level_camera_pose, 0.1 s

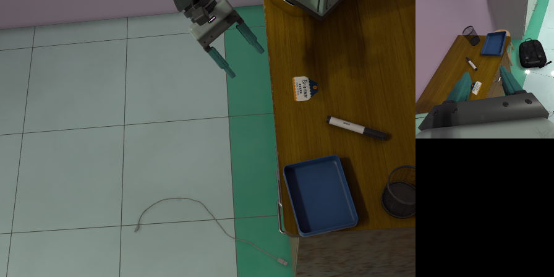R -38 1043 685, 58 59 -56, -79 25 -56, 65. Camera 1251, -10 89 44, 99 11 0
R490761421558559444421525444065

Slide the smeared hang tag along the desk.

R493764422560563451422534448050
